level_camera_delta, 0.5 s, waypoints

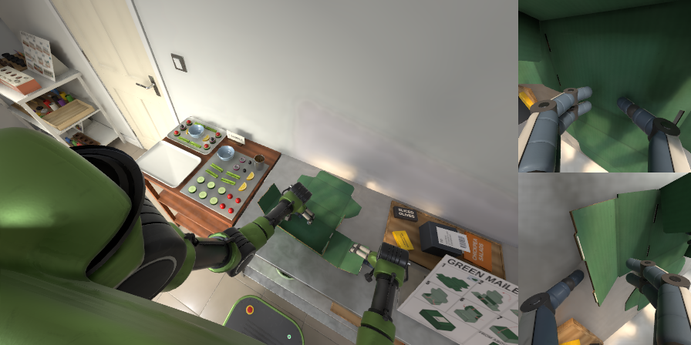R 424 917 250, -21 86 46, -70 -46 55, 59, tips 0 -38 146, 12 38 146, -12 38 146. L 217 923 424, 48 86 -16, -65 48 60, 35, tips 0 26 145, 12 -26 147, -12 -26 147. Base. Head 29 53. Camera 1814, 0 80 60, 100 0 0

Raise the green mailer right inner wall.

R470450520500500500501t500500500i500500500m500500500 L499513498498500499529t500528502i500500500m500500500 B500500500
